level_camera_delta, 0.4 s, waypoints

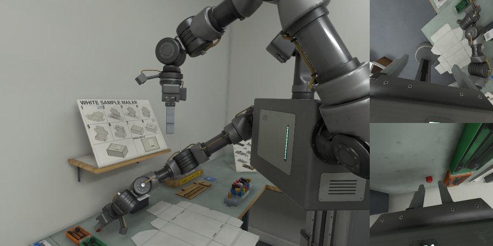R -348 566 880, -62 71 34, -48 0 -87, 34. L -42 88 628, 0 100 0, -8 0 100, 110. Camera 605, 0 12 99, 100 -3 0

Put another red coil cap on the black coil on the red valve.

R484522514500500499500 L501500502500500500500
